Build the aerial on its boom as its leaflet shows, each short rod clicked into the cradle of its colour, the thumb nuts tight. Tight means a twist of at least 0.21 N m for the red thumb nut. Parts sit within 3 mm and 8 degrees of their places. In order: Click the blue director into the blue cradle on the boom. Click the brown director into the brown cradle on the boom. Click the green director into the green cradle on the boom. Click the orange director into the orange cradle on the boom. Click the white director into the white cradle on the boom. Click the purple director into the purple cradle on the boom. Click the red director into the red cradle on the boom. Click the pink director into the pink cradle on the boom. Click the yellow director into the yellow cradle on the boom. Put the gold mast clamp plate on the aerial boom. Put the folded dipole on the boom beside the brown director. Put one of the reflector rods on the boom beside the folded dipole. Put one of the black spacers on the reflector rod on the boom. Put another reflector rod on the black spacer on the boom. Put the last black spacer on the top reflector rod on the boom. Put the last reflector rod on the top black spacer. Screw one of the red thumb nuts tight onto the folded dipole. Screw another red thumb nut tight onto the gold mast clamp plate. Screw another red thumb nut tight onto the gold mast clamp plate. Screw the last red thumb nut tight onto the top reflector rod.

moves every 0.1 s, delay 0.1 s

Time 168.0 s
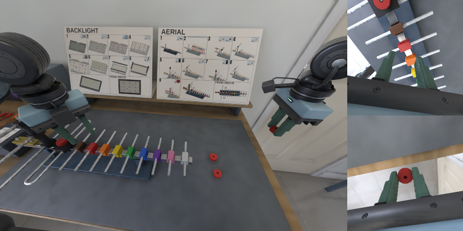C542 R583575309501600500511500599026e632527249 L442572300500600500570500571038e374532269

L564495492500506499500e544482541
L564497492500506499503e549482538
L565498492500506499500e552485535
L565499492500506499500e558489532
L565499493500506500500e560489527
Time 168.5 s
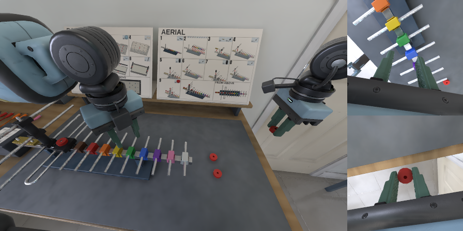C542 R583575309501600500511500599026e632527249 L474570296500600500577500564041e395525286

L564500493500506500500e562492522
L565500492500506499500e563493516
L564503492500507499500e563494510
L563508492500507499500
L561516493500507499500
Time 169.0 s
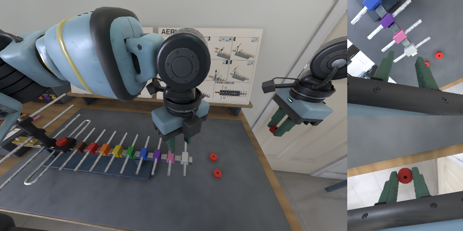C542 R583575309501600500511500599026e632527249 L513571291500600499585501553041e437521298

L556529494500507499500
L548540495500506499500e547519499
L539548497501506499500
L529547498501505499500
L518537499500504499500
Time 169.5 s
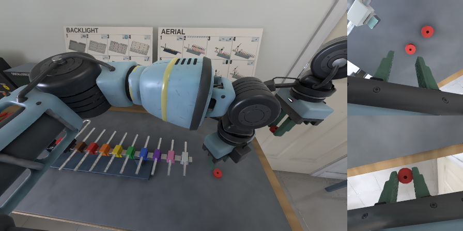C542 R583574309501600500511500599026e632527249 L536590289500600500590500544041e458529297

L508524501
L502511501
L500503500
hold
hold
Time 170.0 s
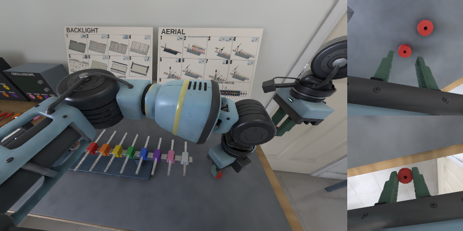C542 R583574309500600500511500599026e632527249 L540599288501600500591500542041e463536297

L499508502
L498516502
L498519502
L499518501e502505500
L500512500e501502500
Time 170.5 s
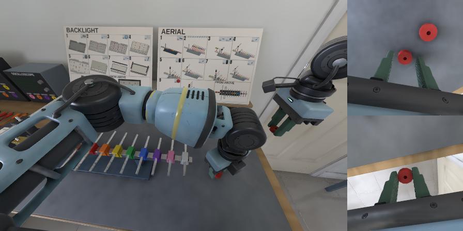C542 R583575309500600500511500599026e632527249 L539606289500600500591500542041e463540298

L500505500501500500460
L500501500
hold
hold
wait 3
L500499500
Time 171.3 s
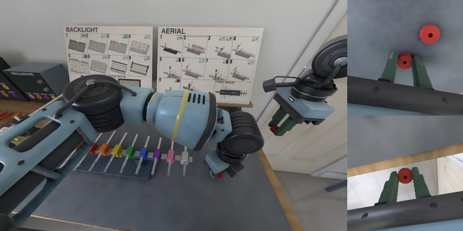C542 R583574309500600500511500599026e632527249 L539607289500600500591499542027e463539298

L500497500
L500490500
L497482500
L488469501501500501500
L477458503502500501500
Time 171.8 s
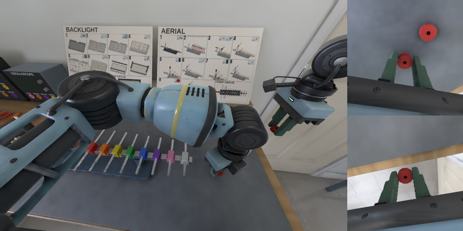C542 R583574309500600500511500599026e632527249 L537599289500600501591499542027e461535298

L468453504503500500500e467470502
L462453505504500500500e461468500
L459455505505500500500e459469497
L457459505504499501500
L453462506504499501500
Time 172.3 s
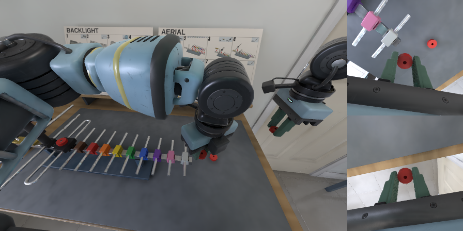C542 R583575309500600500511500599026e632527249 L516574292501600509591496542027e440520297

L448469506505500501500
L444478506505500501500e445491489
L442485507505499501500e442496486
L440490507504499500500e441502482
L439494507504499500500e441507478
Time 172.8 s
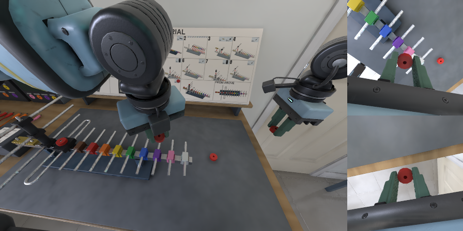C542 R583575309500600500511500599026e632527249 L489563295500598517590492542027e416516293

L439493507504499501500e442508473
L441489507505500501500e445508468
L442483507505500501500e449510465
L444479507504499500500e455509462
L447476506504499500500e463510464
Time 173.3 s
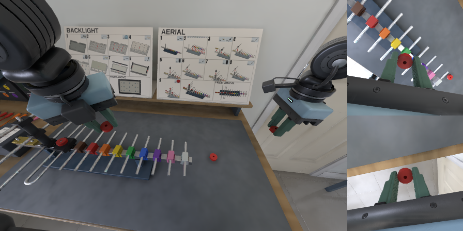C542 R583575309500600500511500599026e632527249 L457556298500597525590489542027e385520277

L452476506504499501500e470510468
L464482505503500501500
L478488503502500501500
L490494501
hold
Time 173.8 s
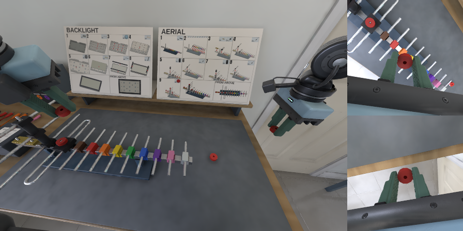C542 R584574309500600500511500599026e632527249 L437547300500595531590487542027e370525261

hold
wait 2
B500503500
B500506500
B500509500
B500512500
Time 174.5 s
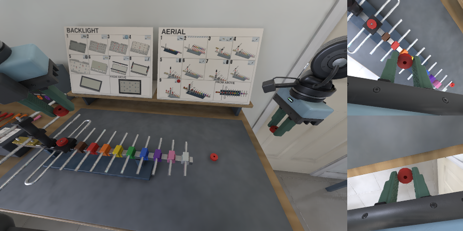C542 R583575309500600500511500599026e632527249 L437546300499595531590487542027e370525261

B500515500
B500518500
B500521500
B500523500
B500525500
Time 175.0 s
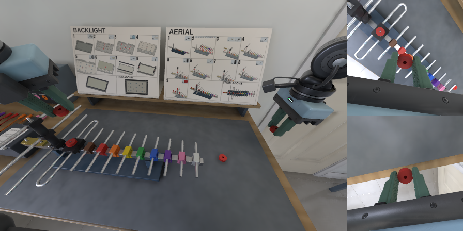C542 R583574309500600500511500599026e632527249 L437546300499595531590487542027e370525261

B500527500
B500530499
B501532499
B501533500
B500535500
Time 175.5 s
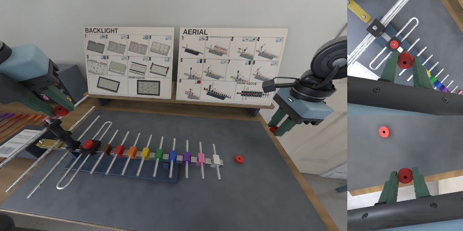C542 R583574309500600500511500599026e630527249 L437546300499595531590487542027e368525261

B500536500
B500537500
B500538500
L500500501 B500539500
B500539500
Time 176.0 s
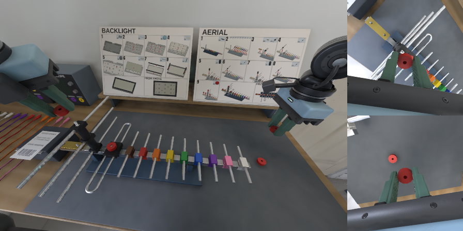C542 R583574309500600500511500599026e632527249 L437546300499595531590487542027e370525261

B500539500
B500539499
B500538499
B500538500
B500537500
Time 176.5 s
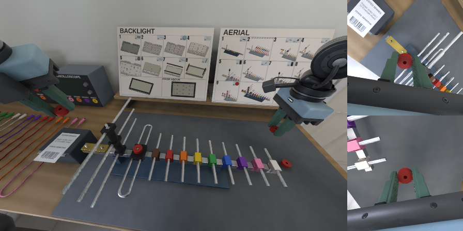C542 R583574309501600500511500599026e630527249 L437546300499595531590487542027e368525261

B501536500
B501534500
B500533500
B500531500
B500529500
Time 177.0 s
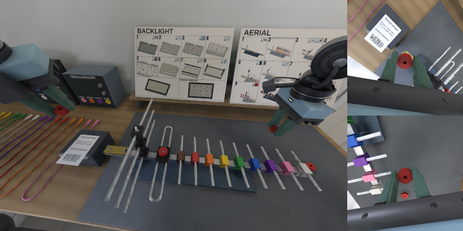C542 R583574309501600500511500599026e631527249 L437546300499595531590487542027e369525261

B500527500
B500525500
B500523500
B500520499
B500517499
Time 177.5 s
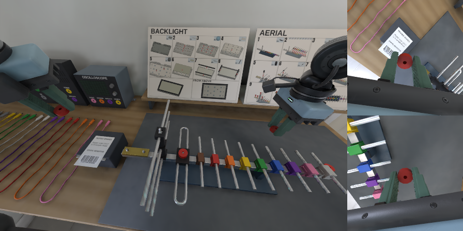C542 R584574309501600500511500599026e631527249 L437546300499595531590487542027e369525261

B500515500
B500512500
B500508500
B500505500
hold
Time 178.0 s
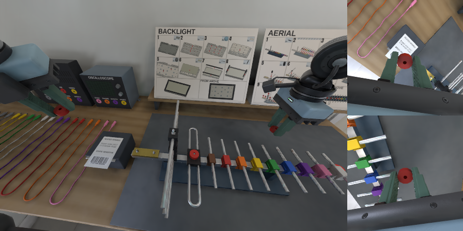C542 R584574309501600500511500599026e632527249 L437546300500595531590487542027e370525261

hold
hold
R499491500
R495481500500499500500
R480471499500498500500
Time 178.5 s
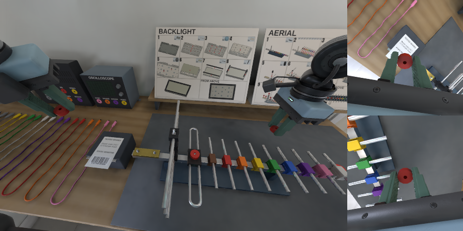C542 R583573309500600500511500599026e632526249 L437546300499595531590487542027e370525261

R464466497500496500500
R453465496500494500500e475476520
R448469496500494500500e470475522
R444476496500494500500e466477523
R441484496500494500500
